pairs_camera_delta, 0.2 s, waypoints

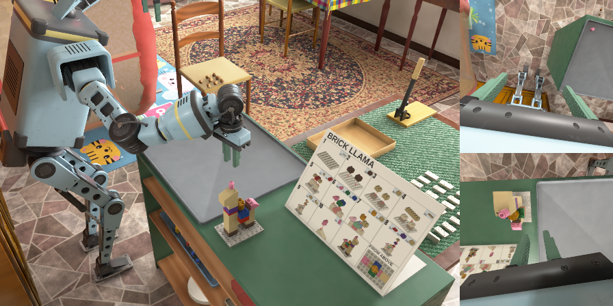R 6 21 1274, 2 78 62, -70 -43 57, 27. L -314 -560 1709, 0 79 62, 54 52 -66, 110. Base. Camera 1036, 0 -78 -62

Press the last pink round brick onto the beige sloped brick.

R: position x=+0 y=-21 z=+49 rotation rx=+1.0 ry=-5.7 rz=-5.2 | L: position x=+0 y=+0 z=+0 rotation rx=+0.0 ry=+0.0 rz=-0.1 | base forward=+0 left=+0 turn_left=+0.0
